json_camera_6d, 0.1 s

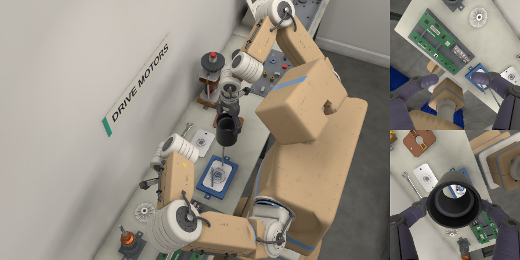R 118 -25 1319, 4 55 84, 56 68 -47, 74, tips 0 -46 146, 0 44 146. L -68 205 1158, 4 56 83, -34 -77 53, 47, tips 0 32 130, 0 -32 130. Base. Camera 1388, -4 -56 -83
{"right": {"position": [0.118, -0.025, 1.319], "rotation": [0.826, -0.489, 0.282, 0.563, 0.679, -0.471], "gripper": 0.074, "thumb": [0.000, -0.046, 0.146], "index": [0.000, 0.044, 0.146]}, "left": {"position": [-0.068, 0.205, 1.158], "rotation": [-0.939, 0.305, -0.160, -0.342, -0.773, 0.534], "gripper": 0.047, "thumb": [0.000, 0.032, 0.130], "index": [0.000, -0.032, 0.130]}, "base": [0.000, 0.000, 0.000]}

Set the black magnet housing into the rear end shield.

{"right": {"position": [0.096, 0.010, 1.292], "rotation": [0.825, -0.484, 0.290, 0.564, 0.677, -0.474], "gripper": 0.059, "thumb": [0.000, -0.009, 0.137], "index": [0.000, -0.011, 0.125]}, "left": {"position": [-0.068, 0.206, 1.157], "rotation": [-0.939, 0.305, -0.160, -0.342, -0.773, 0.533], "gripper": 0.047, "thumb": [0.000, 0.033, 0.130], "index": [0.000, -0.032, 0.130]}, "base": [0.000, 0.000, 0.000]}
